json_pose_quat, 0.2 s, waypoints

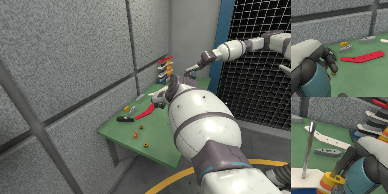R 554 -586 946, 7 13 -99, 79 -61 -3, 25, tips 21 35 153, 34 81 154, 9 81 155. L 676 -49 1026, -12 -43 -89, -97 25 0, 35, tips 23 -20 140, 24 -96 141, 8 -55 92. Base. Camera 587 525 1422, 28 -83 -49, -96 -28 -8
{"right": {"position": [0.554, -0.586, 0.946], "rotation": [0.045, -0.895, -0.440, -0.062], "gripper": 0.025, "thumb": [0.021, 0.035, 0.153], "index": [0.034, 0.081, 0.154], "middle": [0.009, 0.081, 0.155]}, "left": {"position": [0.676, -0.049, 1.026], "rotation": [0.184, 0.595, -0.770, 0.139], "gripper": 0.035, "thumb": [0.023, -0.020, 0.140], "index": [0.024, -0.096, 0.141], "middle": [0.008, -0.055, 0.092]}, "base": [0.000, 0.000, 0.000]}

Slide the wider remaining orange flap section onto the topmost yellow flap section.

{"right": {"position": [0.551, -0.591, 0.956], "rotation": [0.046, -0.893, -0.444, -0.059], "middle": [0.009, 0.081, 0.154]}}
